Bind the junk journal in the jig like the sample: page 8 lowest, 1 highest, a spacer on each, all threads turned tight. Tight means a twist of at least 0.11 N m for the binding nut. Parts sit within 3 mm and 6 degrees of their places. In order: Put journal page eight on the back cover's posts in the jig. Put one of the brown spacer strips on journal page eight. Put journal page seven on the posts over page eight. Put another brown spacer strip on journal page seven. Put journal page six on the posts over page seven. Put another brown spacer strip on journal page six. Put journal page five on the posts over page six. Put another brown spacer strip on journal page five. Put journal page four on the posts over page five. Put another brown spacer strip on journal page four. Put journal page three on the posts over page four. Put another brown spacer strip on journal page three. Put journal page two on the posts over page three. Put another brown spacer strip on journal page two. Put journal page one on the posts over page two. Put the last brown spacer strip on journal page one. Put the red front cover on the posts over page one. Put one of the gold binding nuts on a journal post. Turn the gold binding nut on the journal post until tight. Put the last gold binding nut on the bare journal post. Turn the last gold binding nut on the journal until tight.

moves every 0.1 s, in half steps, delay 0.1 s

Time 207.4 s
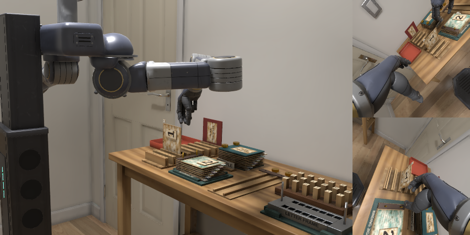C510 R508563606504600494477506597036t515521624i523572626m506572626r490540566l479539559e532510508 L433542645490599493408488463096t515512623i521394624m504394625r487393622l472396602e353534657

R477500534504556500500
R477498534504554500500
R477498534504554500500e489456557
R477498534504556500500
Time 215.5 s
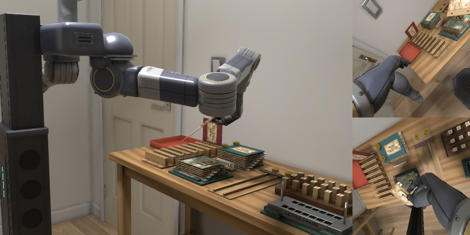C510 R534554573426545550551586498000t515541623i522555625m501552624r491535565l479540552e524525478 L433542645490599493408488463096t515512623i521394624m504394625r487393622l472396602e353534657

R495546489503536544500
R494552492504536546500
R496554495505534542500
R497552497502526532500
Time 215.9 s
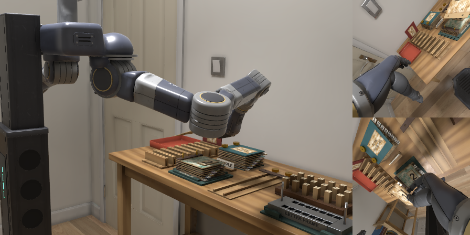C510 R533564573432518571518598492000t515541623i522555625m501552624r491535565l479540552e518538474 L433542645490599493408488463096t515512623i521394624m504394625r487393622l472396602e353534657

R497550497502516521500e482534494
R497546497502508510500
R497542499
R497530499
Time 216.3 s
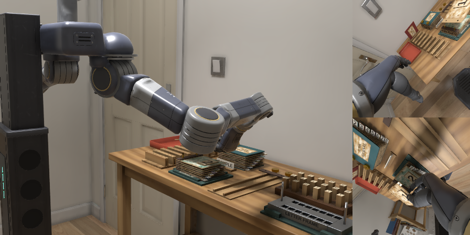C510 R533573572436511577507599492000t515541623i522555625m501552624r491535565l479540552e515543473 L433542645490599493408488463096t515512623i521394624m504394625r487393622l472396602e353534657

R499514498
R499504498
hold
hold
hold
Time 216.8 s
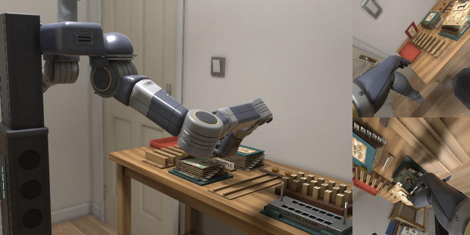C510 R533576573436511576507599492000t515541623i522555625m501552624r491535565l479540552e515546473 L433542645490599493408488463096t515512623i521394624m504394625r487393622l472396602e353534657

hold
R499502498503502497500
R499506498508502492500
R499510498513502490500
R500512500514504487500
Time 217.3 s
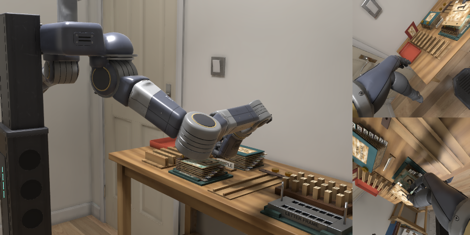C510 R533578573438510578512599497000t515541623i522555625m501552624r491535565l479540552e512549472 L433542645490599493408488463096t515512623i521394624m504394625r487393622l472396602e353534657

R500514500511504489500
R499516498508502492500
R499516498
R497516499502500499500
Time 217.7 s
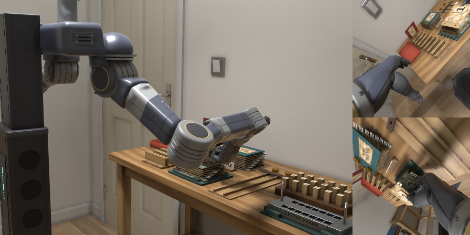C510 R534581573440508580518598503000t515541623i522555625m501552624r491535565l479540552e508553471 L433542645490599493408488463096t515512623i521394624m504394625r487393622l472396602e353534657

R497512499502500499500
R499508498
R499508498
R498508501
